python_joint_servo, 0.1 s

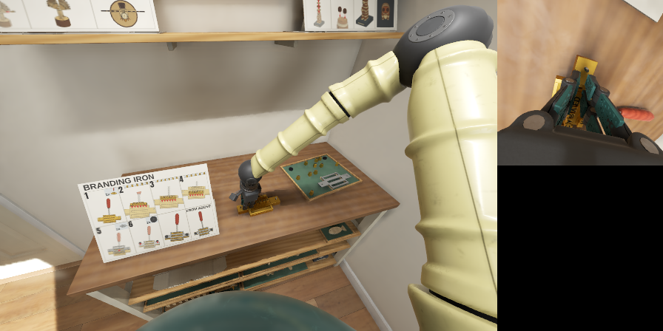R joints 126 10 42 121 -85 -37 -15, 601 46 49, 16 7 -98, 91 37 17, 12. Torso joints 655. Base. Camera 135 6 663, 77 6 -64, 7 -100 0
arm.servo_j([2.197, 0.174, 0.725, 2.106, -1.486, -0.647, -0.255])
arm.gripper.move(0.012)
torso.move(0.655)
base.move(0.000, 0.000, 0.000)

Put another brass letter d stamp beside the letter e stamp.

arm.servo_j([2.174, 0.186, 0.743, 2.081, -1.412, -0.690, -0.333])
arm.gripper.move(0.000)
base.move(0.000, 0.000, -0.001)
